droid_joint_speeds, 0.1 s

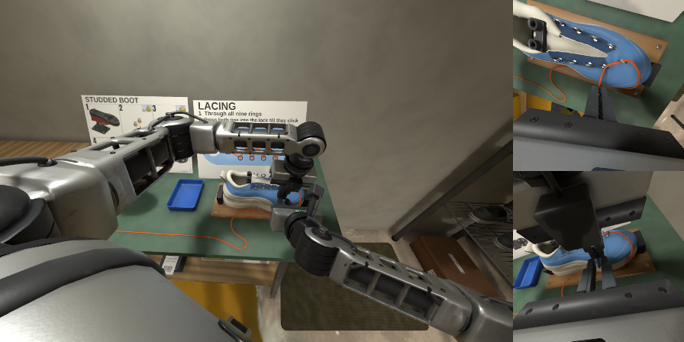R joints 51 15 -91 112 -3 -67 82, 406 109 114, 69 50 -53, 49 -86 -17, 11. L joints 70 28 -81 96 69 -101 95, 433 126 112, -2 18 -98, 48 -86 -17, 3. Torso joints 455. Base. Head 28 45. Camera 112 39 531, 62 34 -70, 48 -88 0

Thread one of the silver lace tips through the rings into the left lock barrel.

[0.03, 0.00, 0.02, 0.05, 0.05, -0.04, -0.02, 0.83, 0.03, 0.00, 0.04, -0.06, 0.06, -0.02, -0.07, 1.00, 0.001, 0.000, 0.000, 0.00, 0.00, 0.00]
